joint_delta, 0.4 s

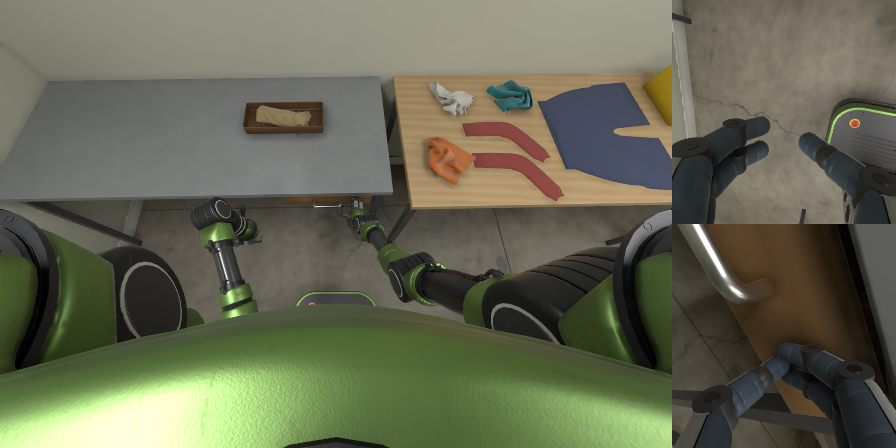R joints -18 11 41 14 -26 18, 579 -81 705, 88 3 -47, 45 -33 83, 0, tips 0 -4 145, 12 4 145, -12 4 146. L joints 20 -17 119 22 -108 77, 337 317 902, 0 31 -95, 2 -95 -31, 24, tips 0 21 145, 12 -20 146, -12 -20 146. Torso joints 731. Base. Head 0 69. Camera 88 1 1711, 36 0 -93, 0 -100 0

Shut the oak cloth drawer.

R503523465509510488501t500502499i500501501m500498499 L500501499500500500501t500500500i500500500m500499500 B500500500 E501500
